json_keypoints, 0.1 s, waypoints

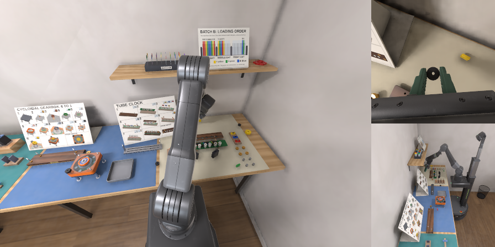R 644 -197 114, 41 23 -88, 49 -87 0, 25. Base. Head -9 41. Camera -85 -14 723, 74 -11 -66, -15 -99 0
{"arm": {"points": [594.3, -225.1, 220.0, 632.5, -177.7, 114.1, 654.6, -216.9, 114.1]}, "base": [0.0, 0.0, 0.000], "head": [-0.149, 0.722]}

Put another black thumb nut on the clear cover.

{"arm": {"points": [557.0, -219.7, 234.1, 600.7, -182.9, 128.1, 610.9, -200.7, 128.0]}, "base": [0.0, -0.1, 0.000], "head": [-0.145, 0.722]}
